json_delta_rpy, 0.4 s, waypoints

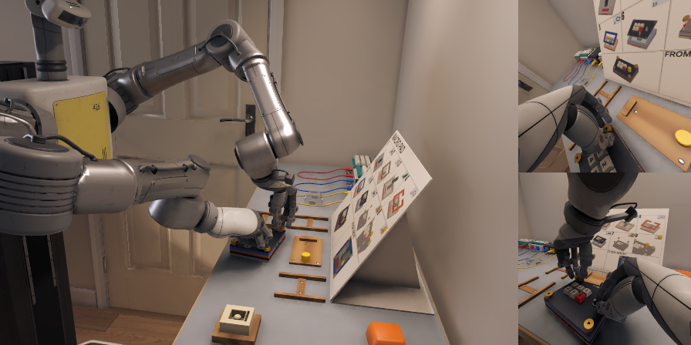R 552 -65 45, 15 58 -80, 97 8 24, 6, tips 17 40 134, 26 61 135, 7 62 135, -11 44 71. L 607 36 45, 1 -1 -100, -37 -93 0, 18, tips 16 -33 133, 26 -67 135, 7 -67 135, -11 -47 60. Base. Camera 707 -917 481, -16 94 -30, 98 17 2

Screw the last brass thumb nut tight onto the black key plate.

{"right": {"position": {"x": -0.1, "y": -0.1, "z": -16.2}, "rotation": {"roll": -0.4, "pitch": 0.8, "yaw": -0.4}, "grip": 0.26, "thumb": {"thumb_x": -4.0, "thumb_y": -21.7, "thumb_z": 3.0}, "index": {"index_x": 0.1, "index_y": 0.2, "index_z": 0.1}, "middle": {"middle_x": -1.0, "middle_y": -1.7, "middle_z": -0.1}, "ring": {"ring_x": 0.0, "ring_y": 0.0, "ring_z": 0.1}}, "left": {"position": {"x": 3.5, "y": 0.7, "z": -2.1}, "rotation": {"roll": 0.2, "pitch": 0.2, "yaw": 54.3}, "grip": 0.13, "thumb": {"thumb_x": 0.1, "thumb_y": -3.8, "thumb_z": 0.8}, "index": {"index_x": 0.0, "index_y": 2.8, "index_z": 0.0}, "middle": {"middle_x": 0.0, "middle_y": 3.9, "middle_z": 0.1}, "ring": {"ring_x": 0.0, "ring_y": 3.7, "ring_z": 11.2}}, "base": {"forward": 0.0, "left": -0.1, "turn_left": 0.0}}
